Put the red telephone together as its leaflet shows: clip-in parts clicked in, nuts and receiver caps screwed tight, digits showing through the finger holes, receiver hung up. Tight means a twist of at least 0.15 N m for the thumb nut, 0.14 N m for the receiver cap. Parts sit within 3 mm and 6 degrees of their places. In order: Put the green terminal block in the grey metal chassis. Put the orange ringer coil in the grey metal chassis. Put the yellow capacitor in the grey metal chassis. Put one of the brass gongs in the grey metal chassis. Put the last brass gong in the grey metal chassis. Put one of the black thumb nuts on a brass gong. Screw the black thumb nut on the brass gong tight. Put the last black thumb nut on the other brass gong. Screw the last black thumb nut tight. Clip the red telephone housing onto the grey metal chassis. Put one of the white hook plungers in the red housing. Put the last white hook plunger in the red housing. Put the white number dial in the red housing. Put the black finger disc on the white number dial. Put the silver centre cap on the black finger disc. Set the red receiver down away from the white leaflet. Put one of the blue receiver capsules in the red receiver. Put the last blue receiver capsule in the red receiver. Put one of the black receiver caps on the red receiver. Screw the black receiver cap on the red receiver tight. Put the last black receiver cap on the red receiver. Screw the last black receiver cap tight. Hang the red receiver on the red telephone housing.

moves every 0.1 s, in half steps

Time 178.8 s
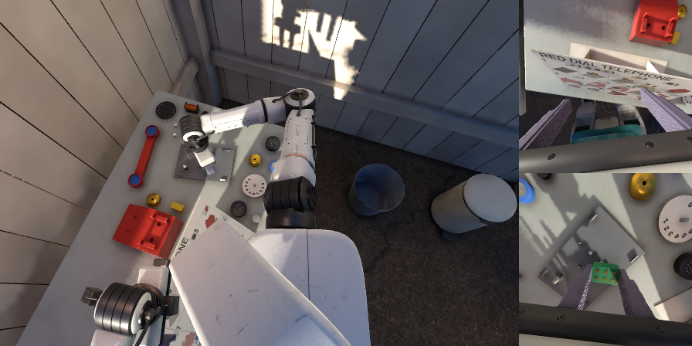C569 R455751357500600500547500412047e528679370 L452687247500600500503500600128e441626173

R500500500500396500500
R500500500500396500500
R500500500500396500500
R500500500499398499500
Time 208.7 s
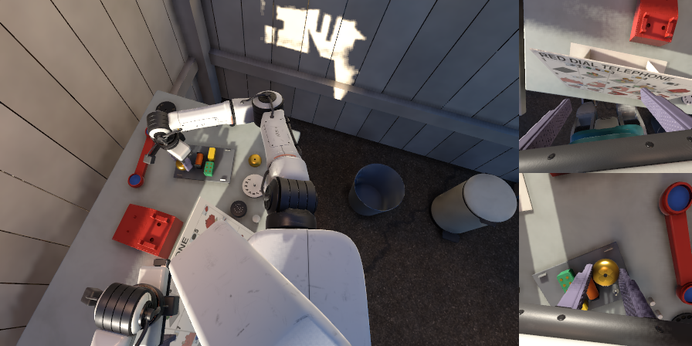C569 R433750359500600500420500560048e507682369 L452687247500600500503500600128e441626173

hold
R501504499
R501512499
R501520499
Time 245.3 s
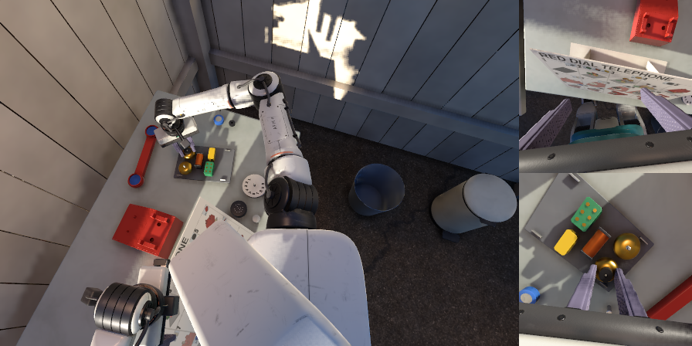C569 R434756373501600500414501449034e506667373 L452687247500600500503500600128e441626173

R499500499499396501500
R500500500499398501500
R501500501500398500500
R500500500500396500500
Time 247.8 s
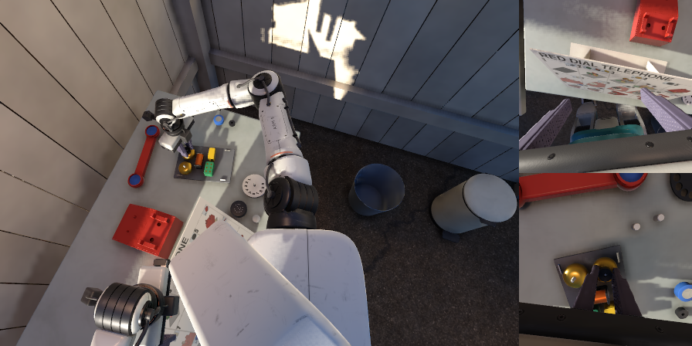C569 R434756373500600500546500589024e506667373 L452687247500600500503500600128e441626173

hold
hold
R500500500500508500500
R500500500500544500500
R500502500500580500500
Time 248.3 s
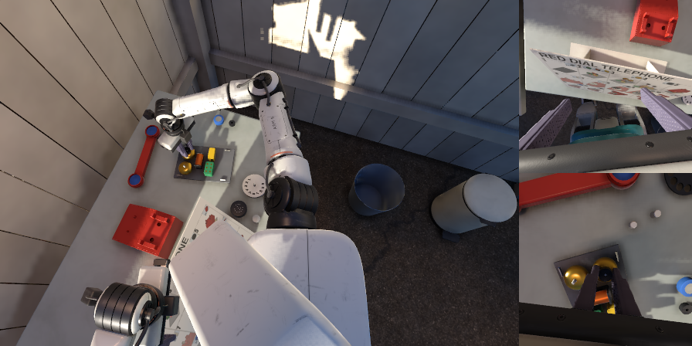C569 R434756373500600500558500582024e506667373 L452687247500600500503500600128e441626173

R500502500500596500500
R500502500500600500500
R500502500500602500500
R500502500500602500500
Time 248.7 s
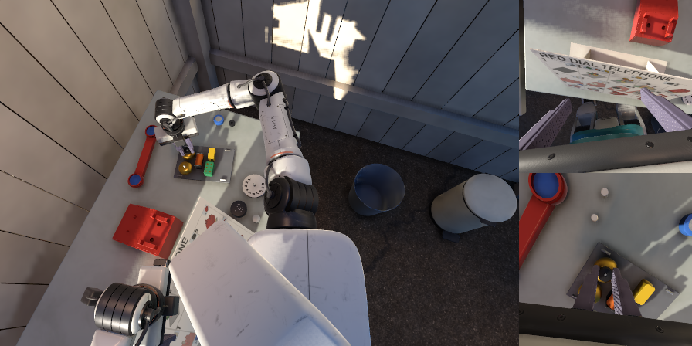C569 R434756373500600500598500521024e506667373 L452687247500600500503500600128e441626173

R500502500499602499500
R500502500499602499500
R500502500501602499500
R501502501501600499500e497496500
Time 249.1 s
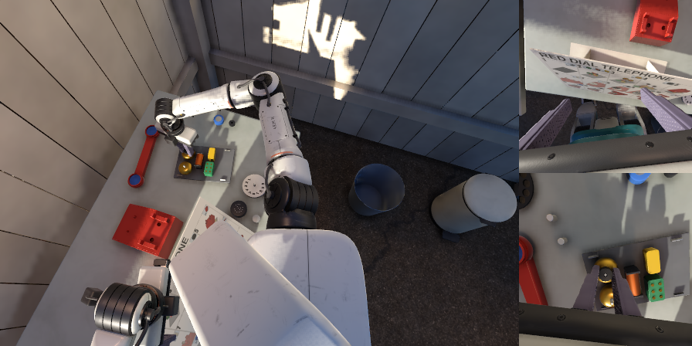C569 R434756373500600499589500455023e506667373 L452687247500600500503500600128e441626173

R501502501500600500500
R501502501500602500500
R501502501500602500500
R500502500500602500500
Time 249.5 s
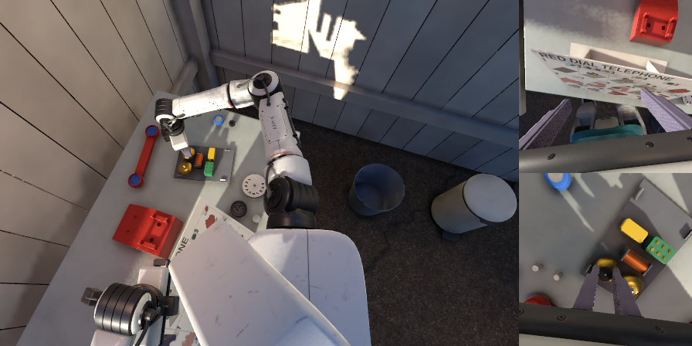C569 R434756373500600500524500403023e506667373 L452687247500600500503500600128e441626173

R500502500501602499500
R501502499499602499500
R501502499500600500500
R501502499500600500500
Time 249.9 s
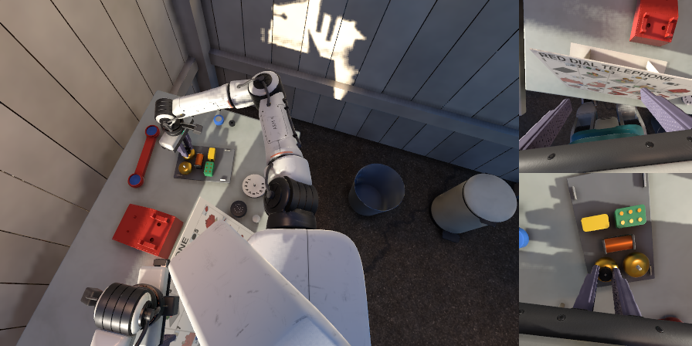C569 R434756373500600500450500413023e506667373 L452687247500600500503500600128e441626173

R501502499500602500500
R501502499499602499500
R500502500499600499500
R499502501501600499500
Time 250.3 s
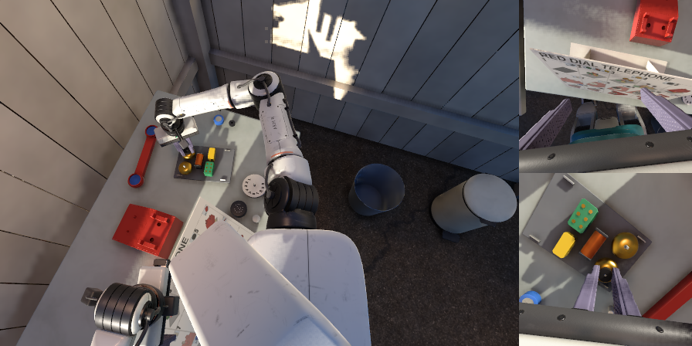C569 R434756373500600499404500472022e506667373 L452687247500600500503500600128e441626173

R500504503501602499500
R501504501501596499500
R501502501501560499500
R501502501500522500500
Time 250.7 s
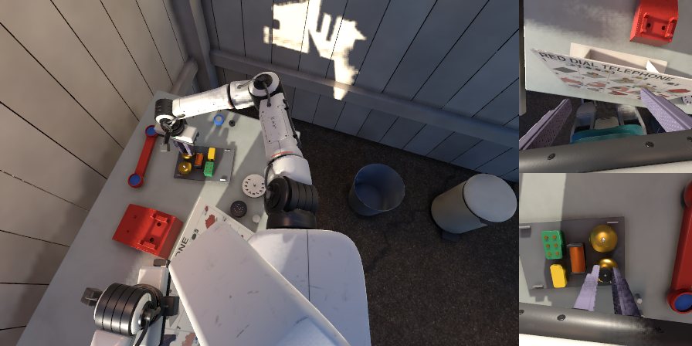C569 R434756373500600500406500533022e506667373 L452687247500600500503500600128e441626173

hold
hold
R501502501500502500515
hold
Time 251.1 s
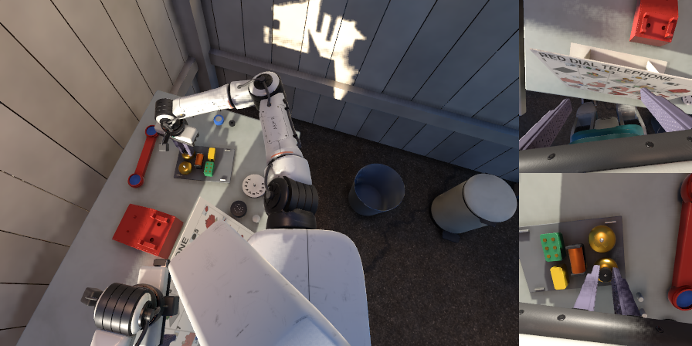C569 R434756373500600500407500535022e506667373 L452687247500600500503500600128e441626173

hold
hold
R499500501500500500500
hold
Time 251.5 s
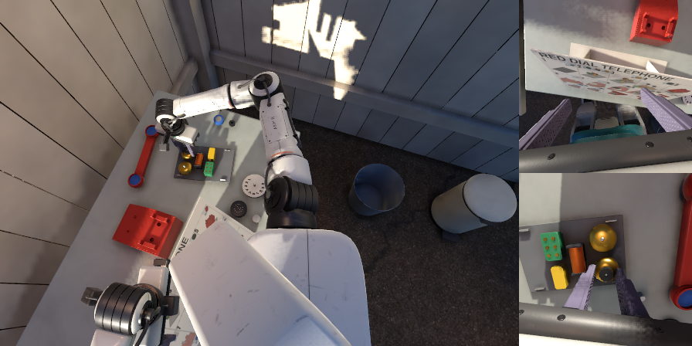C569 R435756373500600500407500536037e507667373 L452687247500600500503500600128e441626173

R499500499
hold
hold
R503474503500494500500
R512448511500488500507
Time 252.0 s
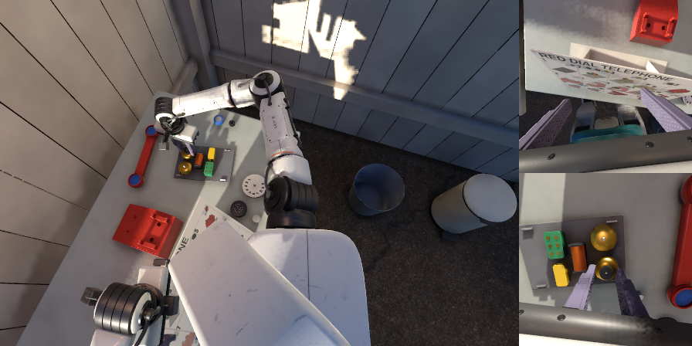C569 R435752373500600500406500533037e507667373 L452687247500600500503500600128e441626173

R534438528500476500500
R555444544500462500500
R568456556500454500500
R572466560499448499500e555434499
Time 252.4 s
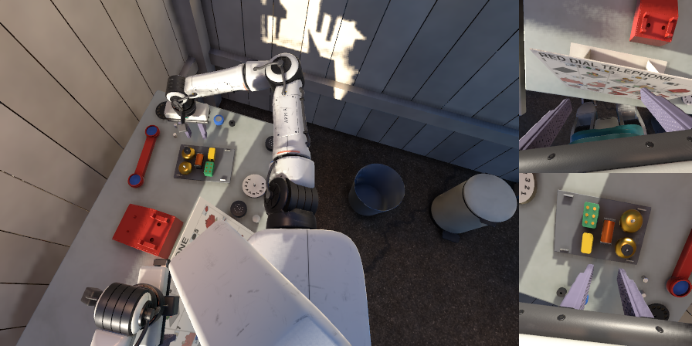C569 R447741384500600500400500504044e517653375 L452687247500600500503500600128e441626173

R574472561499444499500e551446495
R575478563500444500500
R577488564500444500500
R575502563500444500500
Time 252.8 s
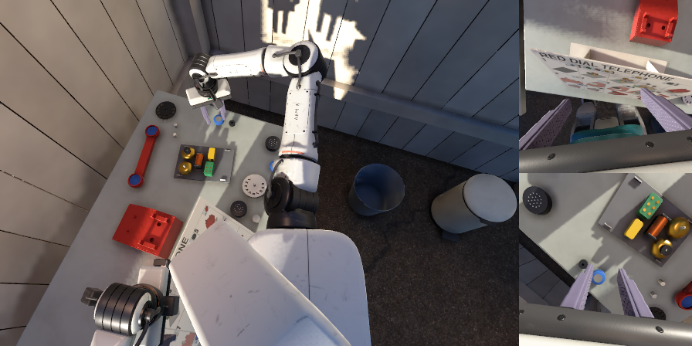C569 R464738397500600500407500463044e528642373 L452687247500600500503500600128e441626173

R565528556500448500500
R553554546500456500500
R532566527501468499500
R512562511501482499500
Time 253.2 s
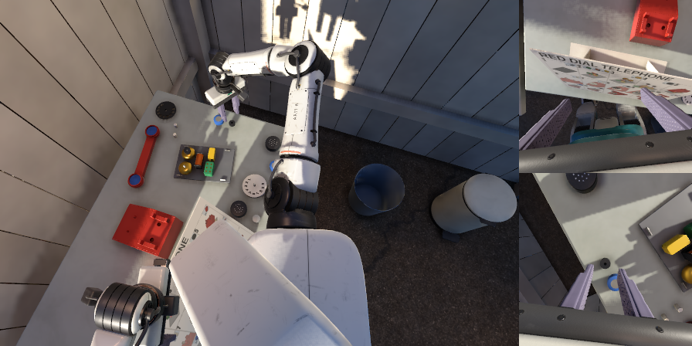C569 R474749405500600500422500438044e529641373 L452687247500600500503500600128e441626173

R501536501500492500500
R500510500
R501500499
hold
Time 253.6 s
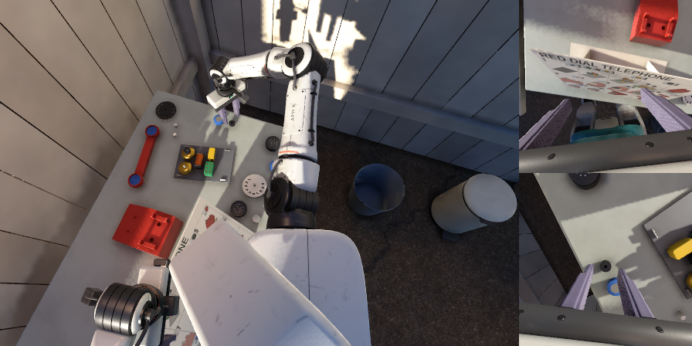C569 R474752405500600500423500436044e527643373 L452687247500600500503500600128e441626173

R500504500
R500528500501500499500
R500548500
R499544499
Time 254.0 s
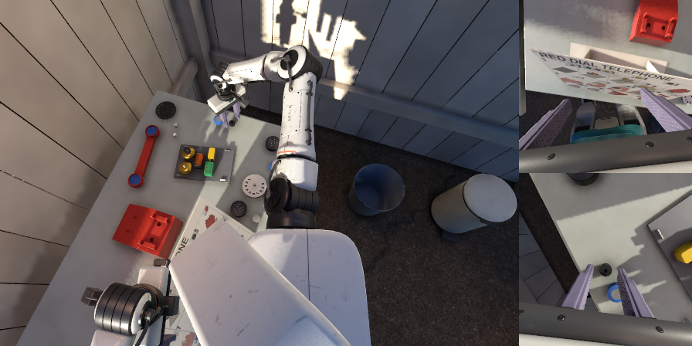C569 R474759405501600500423501436044e525646374 L452687247500600500503500600128e441626173

R500530500501500501500
R501520499
R500514500
hold
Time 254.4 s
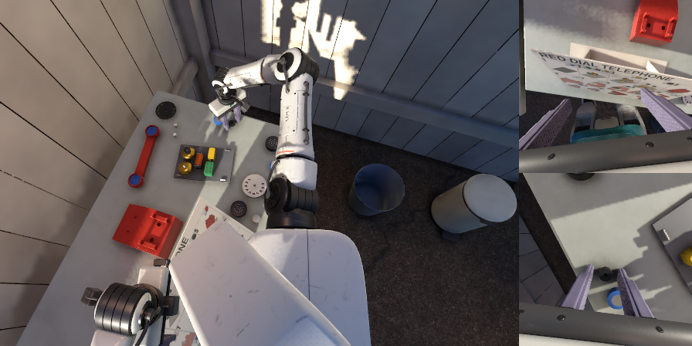C569 R474763405500600501423501436044e523648374 L452687247500600500503500600128e441626173

hold
R500500500500500500460
R500500500500500500460
R500500500500500500460
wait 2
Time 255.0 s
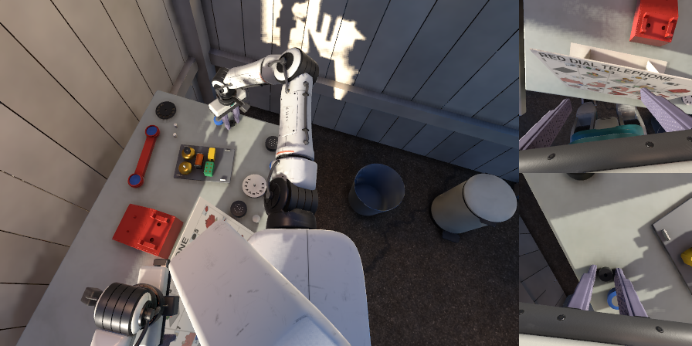C569 R474763405500600501423501436024e523648374 L452687247500600500503500600128e441626173

R500500500500500500476
hold
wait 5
R494472495500494500500
R485446484500486500500
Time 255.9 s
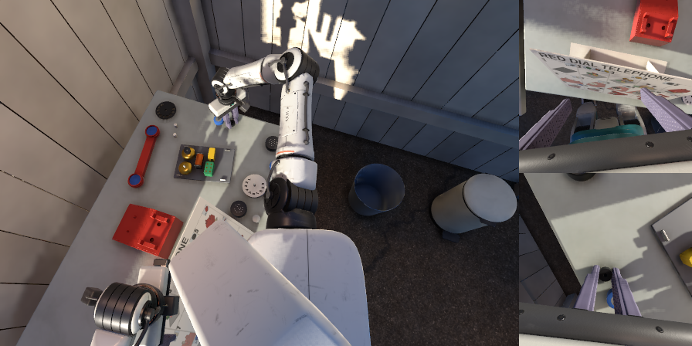C569 R474762405500600501423501436023e524647374 L452687247500600500503500600128e441626173

R465440461500470500500
R446450438499454499500
R435462425499442499500
R431470421499436499500
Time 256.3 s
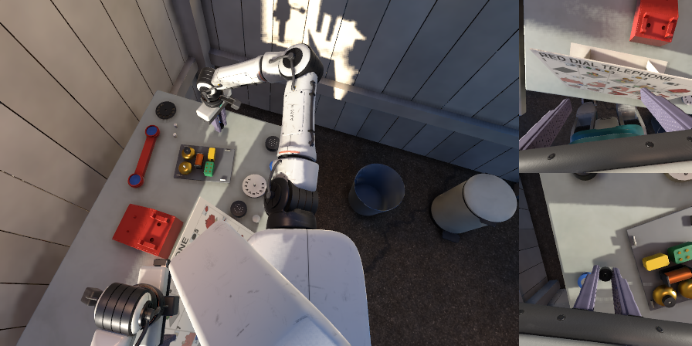C569 R463749393500600501449501414023e525645374 L452687247500600500503500600128e441626173

R431474421500434500500
R430480420499434501500
R431484418499434501500
R431486418499436501500
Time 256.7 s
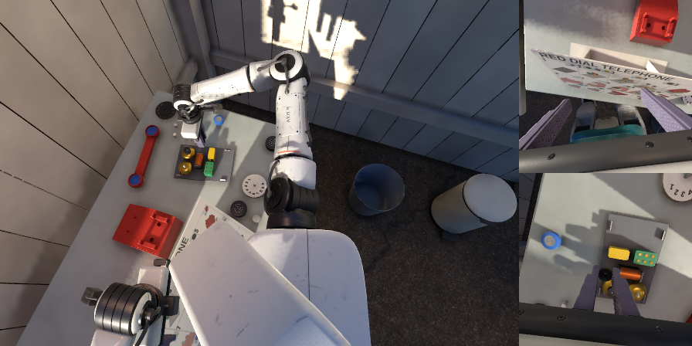C569 R447745375500600501497501400023e519652375 L452687247500600500503500600128e441626173

R430494420500440500500
R432506423500448500500
R452528446500464500500
R473540470500480500500
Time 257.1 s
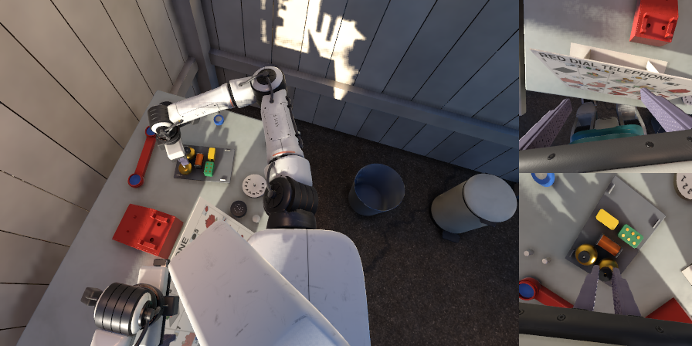C569 R435745361499600501533501406023e507664373 L452687247500600500503500600128e441626173

R489532488499490501500
R497514497
R500504500500500500500
hold
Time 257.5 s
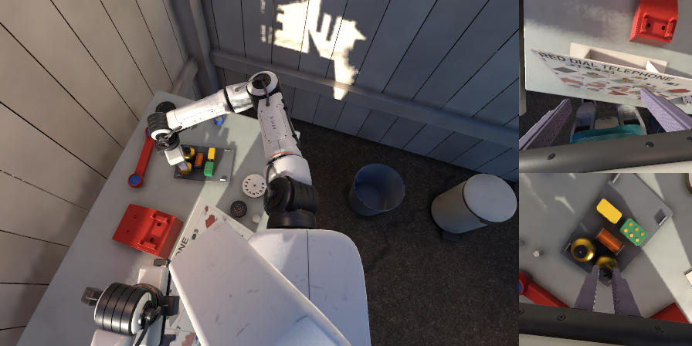C569 R433750358499600501539501408023e505667373 L452687247500600500503500600128e441626173

hold
hold
R501502499
R501508499
R500514500e497496500
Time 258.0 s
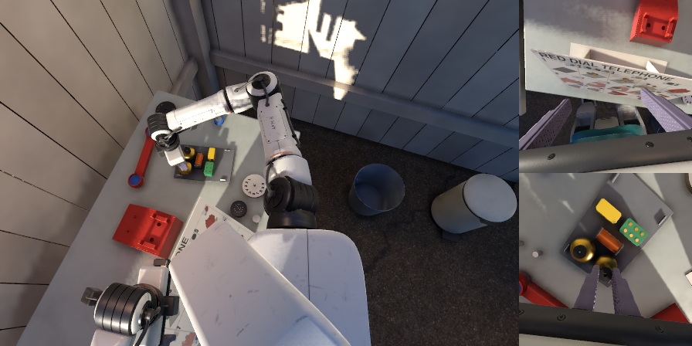C569 R433751358499600501539501408023e505667373 L452687247500600500503500600128e441626173

R500518500
R500514500
R500514500
hold
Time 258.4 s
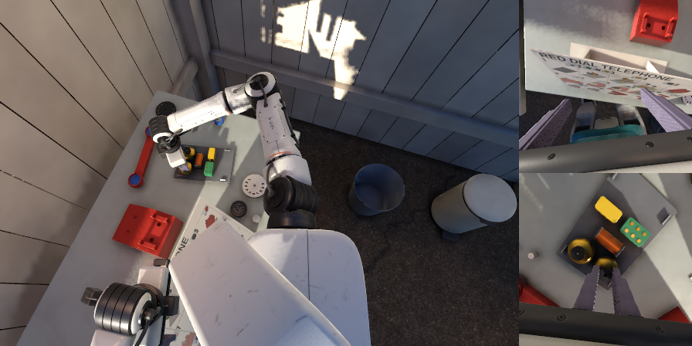C569 R433755358500600501539501408023e504667373 L452687247500600500503500600128e441626173

R500502500
hold
hold
R500502500500542500500
R500502500499584501500
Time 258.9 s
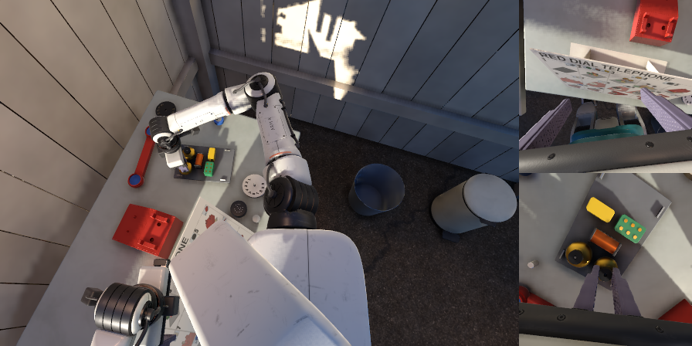C569 R433755358500600500528501404023e504667373 L452687247500600500503500600128e441626173

R500502500499598501500
R500502500500598500500
R500502500500598500500
R500502500500600500500
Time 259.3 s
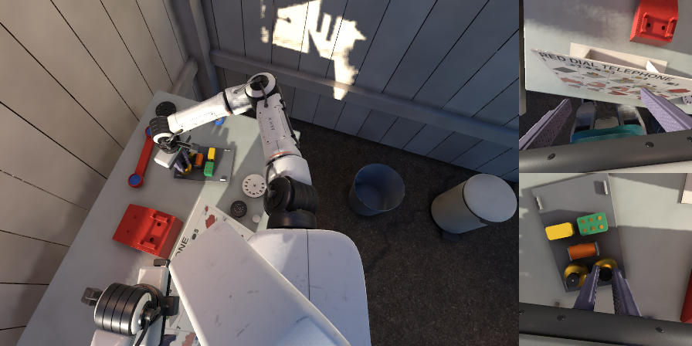C569 R433755358499600501447500415023e504668373 L452687247500600500503500600128e441626173

R500502503497600500500
R500502503497598500500
R501502501500598500500
R501502501500600500500
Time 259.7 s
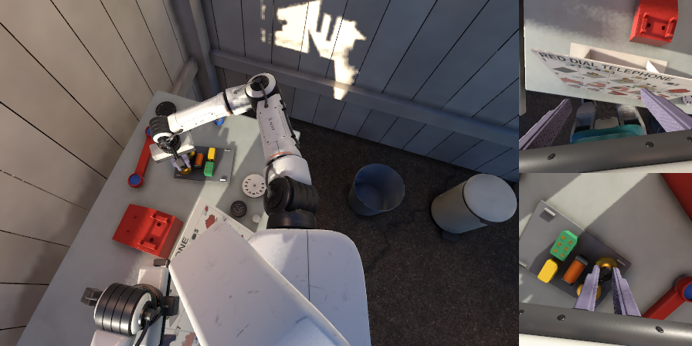C569 R433755358499600500403499474022e504668372 L452687247500600500503500600128e441626173

R501502501500600500500
R501502501500600500500
R501502501500598500500
R501502501500598500500
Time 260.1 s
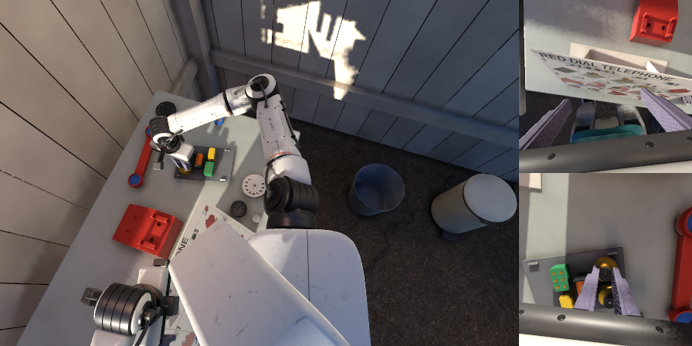C569 R433755358499600501412499547022e504669372 L452687247500600500503500600128e441626173

R501502501499600501500
R501502501499592501500
R501502501500558500500
hold
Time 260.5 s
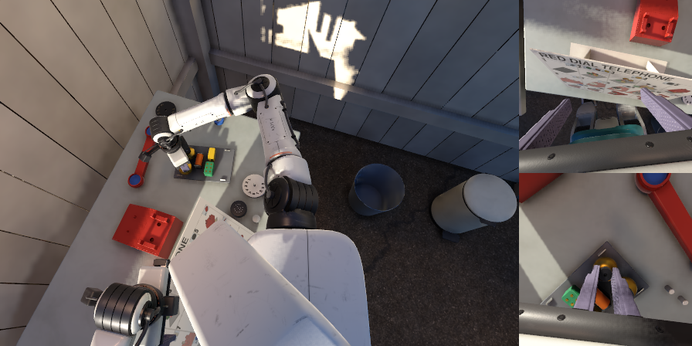C569 R433755358499600500448499586022e505669372 L452687247500600500503500600128e441626173

hold
hold
R501502501500500500511
hold
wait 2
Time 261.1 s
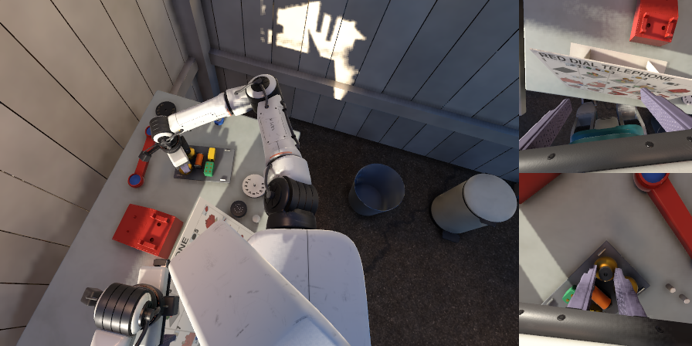C569 R433755358499600500449500586032e505669372 L452687247500600500503500600128e441626173

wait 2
R499500499
hold
R497500500500474500500
R497500500500430500500e494494500
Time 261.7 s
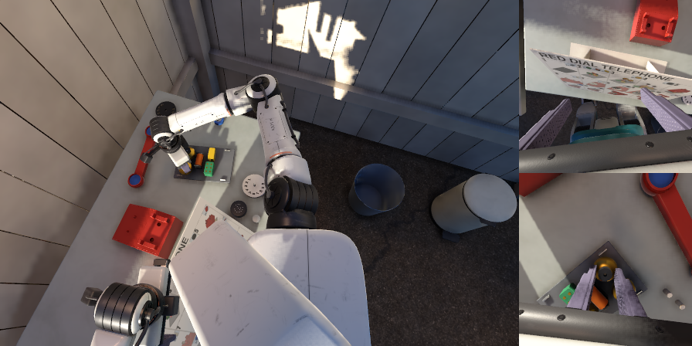C569 R432755358499600500436500577033e505669372 L452687247500600500503500600128e441626173

R499500499500402500500
R500498500500392500500
R503500500501390499500
R500500500503392500500
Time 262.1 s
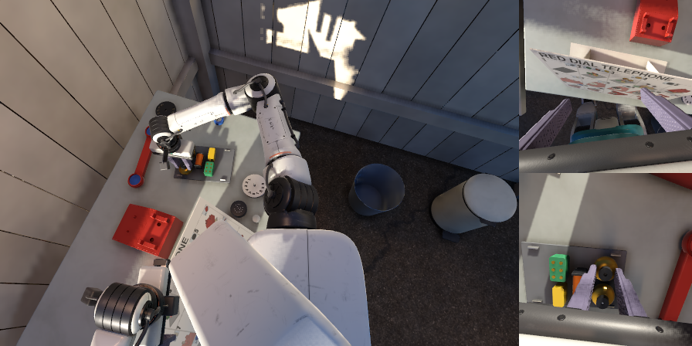C569 R433755358500600500401500517033e504668372 L452687247500600500503500600128e441626173

R500500500500392500500
R500500500500390500500
R500500500500390500500
R500500500500390500500
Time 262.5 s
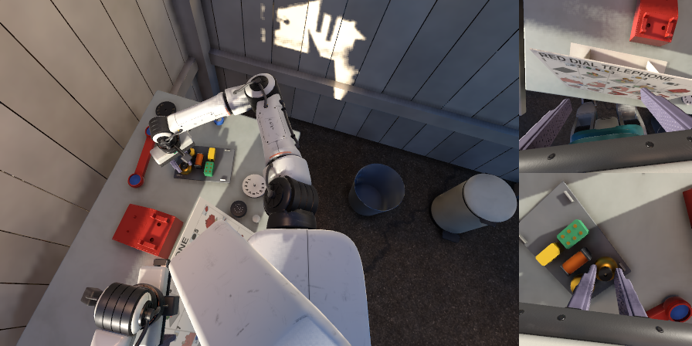C569 R432755358500600500421500439033e504668372 L452687247500600500503500600128e441626173

R500500500500390500500
R500500500500392500500
R500500500501392501500
R500500500501390501500
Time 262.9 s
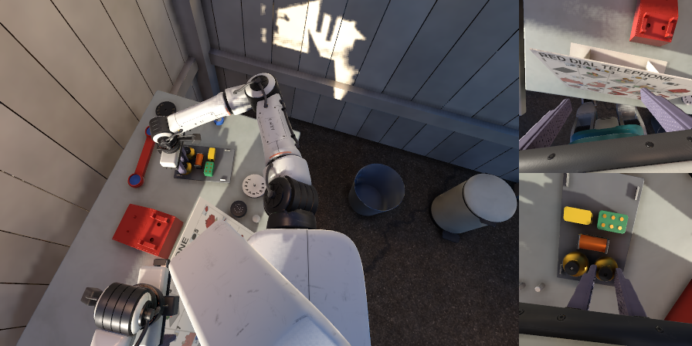C569 R432755358499600500502500400033e504668372 L452687247500600500503500600128e441626173

R500500500500390500500
R500500500501390499500
R500500500501390499500
R500500500500392500500
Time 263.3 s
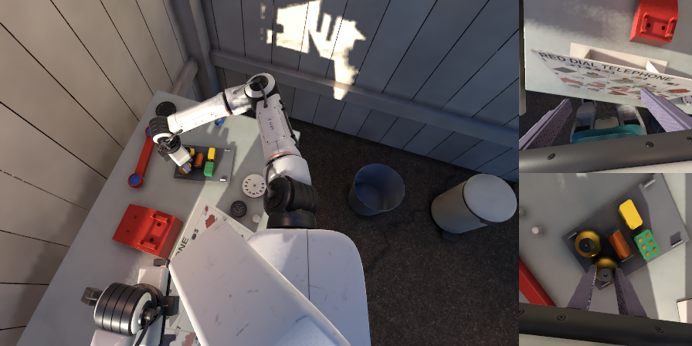C569 R432755358500600500575501434033e504668372 L452687247500600500503500600128e441626173

R500500500500392500500
R500500500500390500500
R500500500500390500500
R499500501501392499500
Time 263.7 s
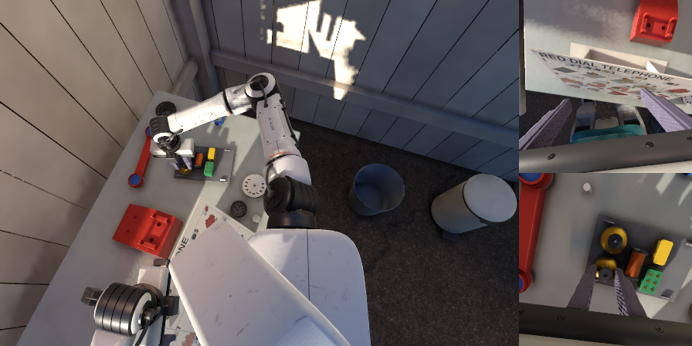C569 R432755358499600500600501500033e504668373 L452687247500600500503500600128e441626173

R500500500501392499500e494494500
R500500500500390500500
R500500500500390500500
R500500500500390500500
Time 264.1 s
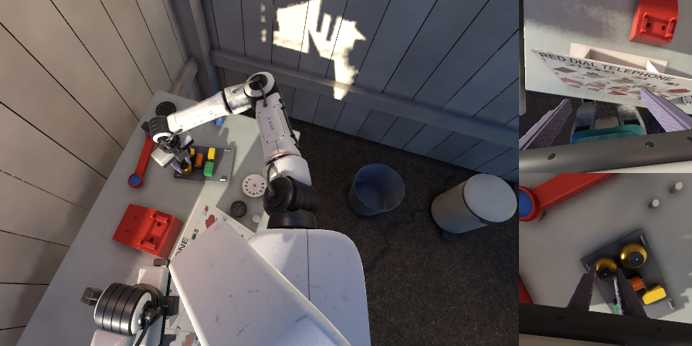C569 R432755358500600500559500581033e504667373 L452687247500600500503500600128e441626173

R500500500500390500500
R500500500501392501500
R500500500501416501500
R501500501501460499500
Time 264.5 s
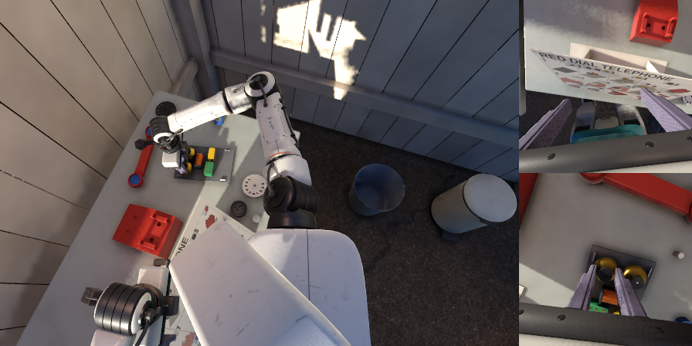C569 R432755358499600500498500600033e504667373 L452687247500600500503500600128e441626173

R500500500501490499500
hold
R500500500500500500485
hold
hold
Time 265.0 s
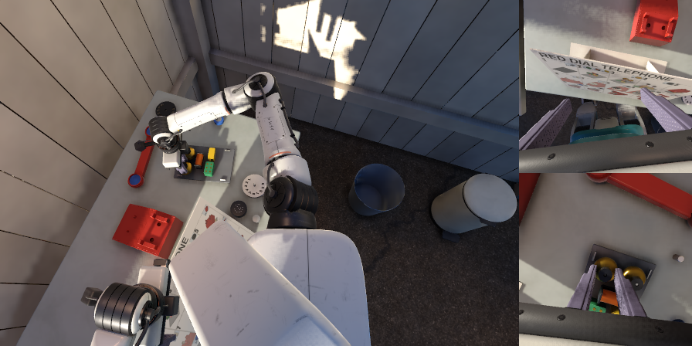C569 R432755358500600500493500600033e503667373 L452687247500600500503500600128e441626173

hold
hold
hold
R500500500500526500500
R500500500500570500500
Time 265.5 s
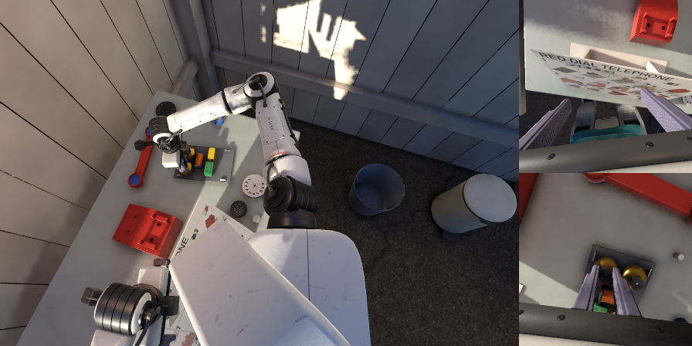C569 R432755358500600500501500600024e503667373 L452687247500600500503500600128e441626173

R500500500499598501500
R500500500499608501500
R500500500500610500500
R500500500499610501500
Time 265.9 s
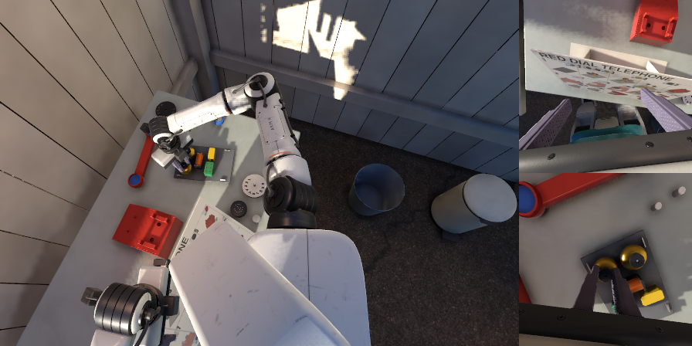C569 R432755358500600501571500570024e504668372 L452687247500600500503500600128e441626173

R500500500499608501500
R500500500497608500500
R500500500499610501500
R500500500499610501500
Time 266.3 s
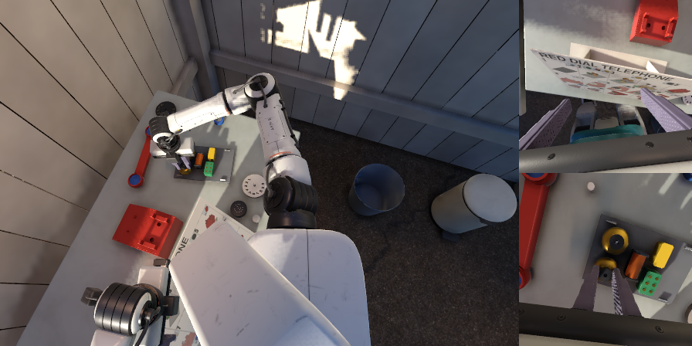C569 R433755358500600500600500495024e504668372 L452687247500600500503500600128e441626173

R500502500499610501500
R499502499499610501500
R499502499500610500500e497496500
R499502499500608500500
